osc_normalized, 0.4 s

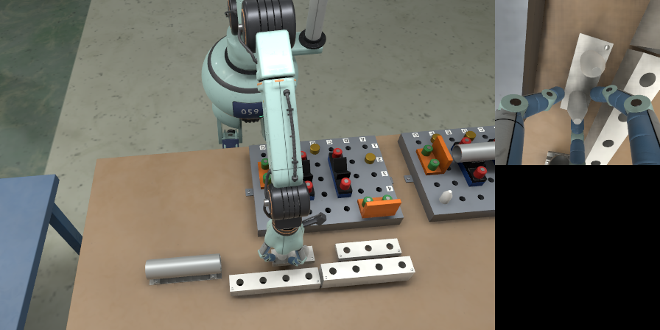R 589 11 35, 1 0 -100, 97 -26 1, 38, tips 0 -27 147, 23 13 146, -23 13 146. Base. Camera 982 -89 961, -59 4 -81, 10 99 -3

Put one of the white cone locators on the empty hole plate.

[0.000, 0.000, -0.007, 0.000, 0.000, 0.000, 0.50, 0.000, 0.019, 0.000, -0.014, -0.008, 0.001, 0.016, -0.010, 0.000, 0.000, 0.000, 0.000]
